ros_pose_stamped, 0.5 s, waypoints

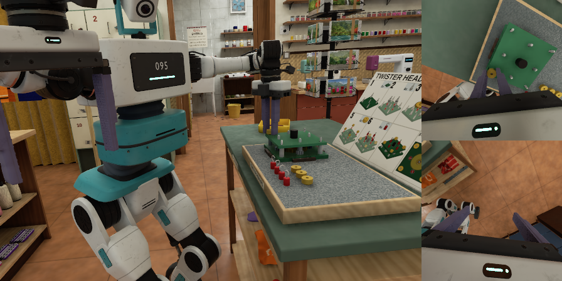R 330 -386 219, 0 0 -100, 0 -100 0, 128. L 353 281 99, 0 0 -100, 95 -32 0, 25. Base. Camera 707 -564 333, -56 78 -28, 82 57 -6
right_pose: {position: {x: 0.3304, y: -0.3861, z: 0.2186}, orientation: {x: 1.000, y: -0.001, z: 0.000, w: 0.000}}
right_gripper: {position: 0.1280}
left_pose: {position: {x: 0.3525, y: 0.2807, z: 0.0994}, orientation: {x: -0.811, y: -0.585, z: 0.001, w: 0.002}}
left_gripper: {position: 0.0253}
base: {forward: 0.0000, left: 0.0000, turn_left: 0.000}

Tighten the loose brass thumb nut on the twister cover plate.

right_pose: {position: {x: 0.3304, y: -0.3861, z: 0.2185}, orientation: {x: 1.000, y: -0.001, z: 0.000, w: 0.000}}
left_pose: {position: {x: 0.3525, y: 0.2807, z: 0.0994}, orientation: {x: -0.999, y: -0.038, z: 0.000, w: 0.003}}
left_gripper: {position: 0.0000}
